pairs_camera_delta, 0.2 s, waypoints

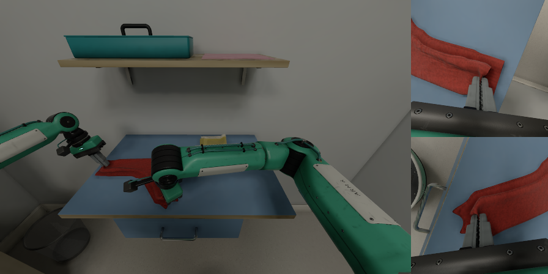R -134 193 497, -21 63 75, -55 -71 44, 2. L -431 113 617, 34 78 53, -94 31 14, 2. Base. Head 0 33. Camera 1284, 0 -83 -55

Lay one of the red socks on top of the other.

R: position x=+0 y=+0 z=+0 rotation rx=-0.1 ry=+0.0 rz=+0.0 grip=+23 | L: position x=+0 y=+0 z=+0 grip=+23 | base forward=+0 left=+0 turn_left=+0.0
